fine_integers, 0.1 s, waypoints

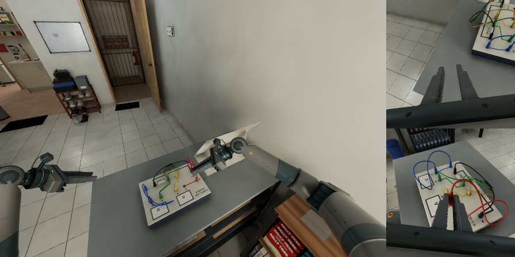R 578 -59 183, 1 78 -63, 98 -13 -15, 11. L 579 425 206, 51 -43 -75, -65 -76 0, 28. Base. Camera 143 -8 766, 81 -8 -59, -10 -99 0
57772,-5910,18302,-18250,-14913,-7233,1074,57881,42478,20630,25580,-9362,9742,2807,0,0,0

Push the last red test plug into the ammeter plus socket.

58077,-1640,10710,-16057,-14448,-10258,0,57906,42478,20612,25558,-9402,9768,2807,22,-18,1
